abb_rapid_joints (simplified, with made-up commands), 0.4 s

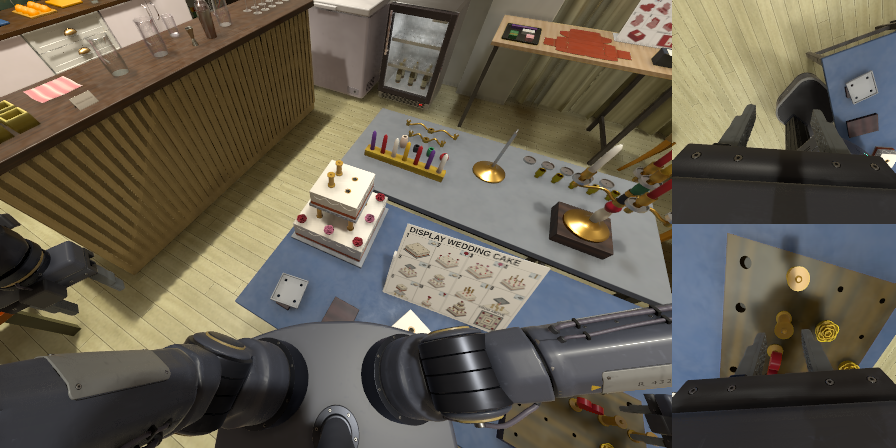R joints 84 47 -31 74 36 49 -22, -45 -707 82, -1 0 -100, -98 20 1, 41. L joints 65 -20 12 114 -8 69 -16, 196 440 379, 0 0 -100, 57 -82 0, 66. Torso joints 577. Base. Head -1 56. Camera 41 -3 827, 56 -1 -83, -3 -100 0
T_ROB_R: MoveAbsJ [83.8,46.6,-31.5,73.9,36.2,48.5,-22.2], v10, fine, tool0;
T_ROB_R: g_MoveTo 41.5;
T_ROB_L: MoveAbsJ [64.7,-19.9,11.9,113.9,-8.4,69.4,-16.1], v10, fine, tool0;
T_ROB_L: g_MoveTo 66.0;
Set_torso [577.3];
Set_base [0.0,0.0,0.0];
Set_head [-1.5,56.0];

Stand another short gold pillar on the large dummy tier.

T_ROB_R: MoveAbsJ [85.2,50.1,-29.6,72.5,37.7,46.4,-23.1], v80, fine, tool0;
Set_base [-0.1,0.0,0.0];
